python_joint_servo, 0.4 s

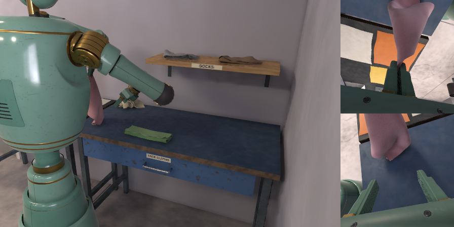R joints 44 43 -56 103 104 -67 -28, 441 -93 929, 6 70 -71, 100 -8 0, 72. L joints 111 12 -112 91 138 -114 22, 460 106 1063, -1 38 -92, -100 -2 1, 3. Torso joints 384. Base. Camera -701 -826 1390, 87 34 -36, 37 -93 2
right.servo_j([0.766, 0.755, -0.985, 1.792, 1.809, -1.169, -0.485])
right.gripper.move(0.072)
left.servo_j([1.935, 0.216, -1.960, 1.581, 2.412, -1.996, 0.391])
left.gripper.move(0.003)
torso.move(0.384)
base.move(0.000, 0.000, 0.000)

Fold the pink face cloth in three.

right.servo_j([0.755, 0.736, -0.994, 1.745, 1.824, -1.167, -0.516])
left.servo_j([1.914, 0.196, -1.991, 1.539, 2.400, -1.958, 0.341])
left.gripper.move(0.005)
torso.move(0.426)
